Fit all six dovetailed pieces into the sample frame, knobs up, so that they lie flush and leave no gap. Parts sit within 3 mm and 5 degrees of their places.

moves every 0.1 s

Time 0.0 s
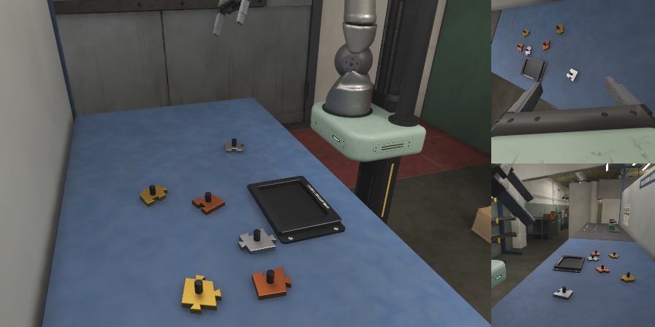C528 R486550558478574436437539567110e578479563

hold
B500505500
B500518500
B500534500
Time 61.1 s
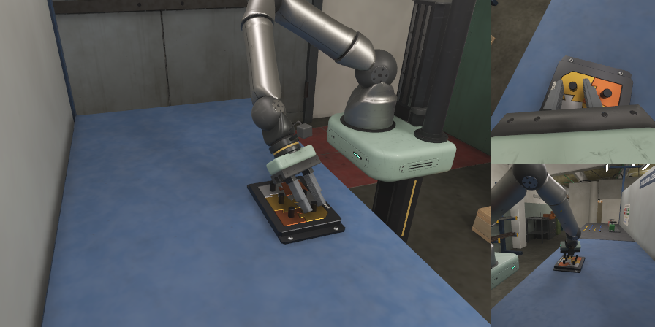C528 R539622427543574448423500436033e513524529

R497495504
R494488508
R490479512
R490471512500500500538e510486521
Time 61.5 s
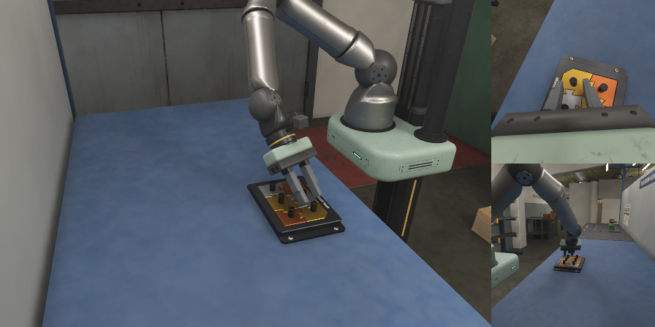C528 R536617430543574448423500436033e515520534

R493465509
R496463505500500500540
R499463501500500500538
R500470500
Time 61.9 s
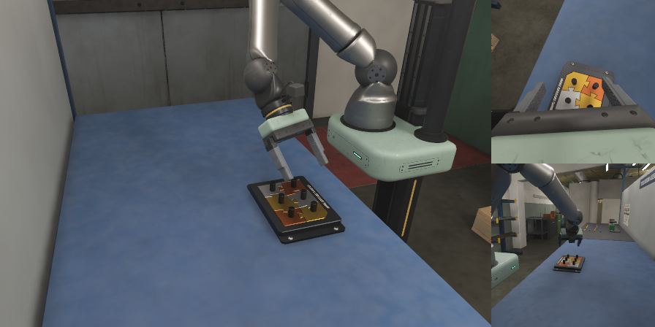C528 R534601433543574448423499436110e522512540

R500480500500500499500
R500489500
hold
hold
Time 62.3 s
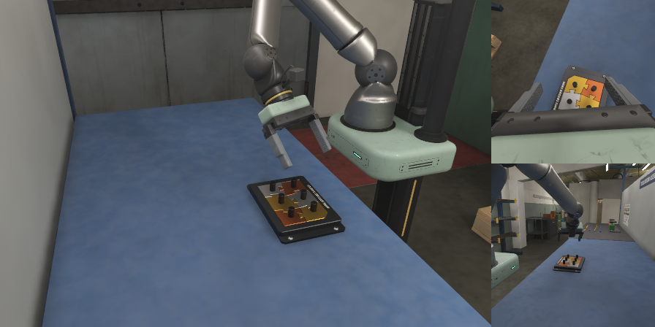C528 R534595433543574448423500436110e524509541

hold
hold
hold
hold
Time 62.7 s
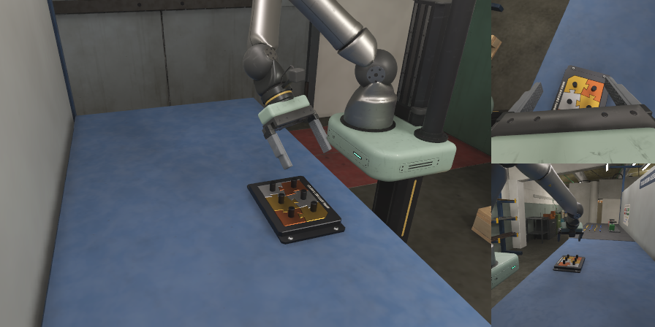C528 R534595433543574448423500436110e524509541

hold
hold
hold
hold
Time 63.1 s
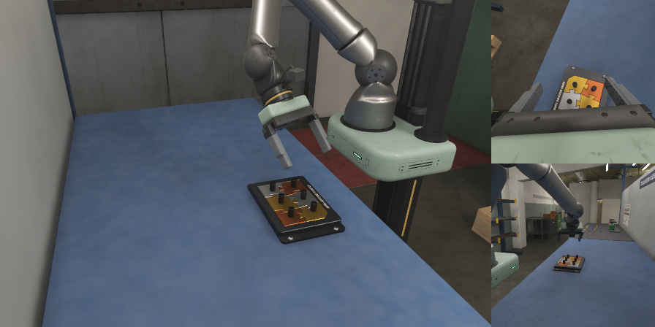C528 R534595433543574448423500436110e524509541

done
